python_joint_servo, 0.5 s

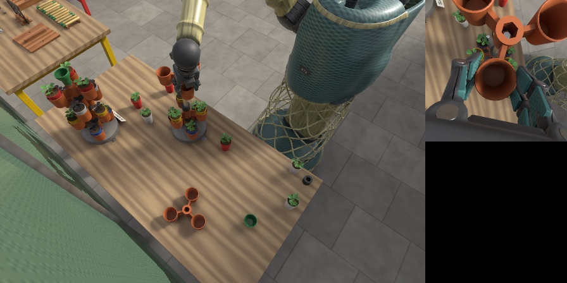R joints 142 22 37 98 129 83 152, 718 -191 402, -12 -32 -94, -95 31 1, 58. Torso joints 580. Base. Camera 1063 400 1129, -32 -39 -86, -78 63 0
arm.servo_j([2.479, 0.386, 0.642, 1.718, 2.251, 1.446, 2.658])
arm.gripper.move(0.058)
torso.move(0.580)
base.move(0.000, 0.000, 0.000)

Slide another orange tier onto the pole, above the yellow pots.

arm.servo_j([2.420, 0.377, 0.613, 1.757, 2.215, 1.355, 2.701])
arm.gripper.move(0.048)
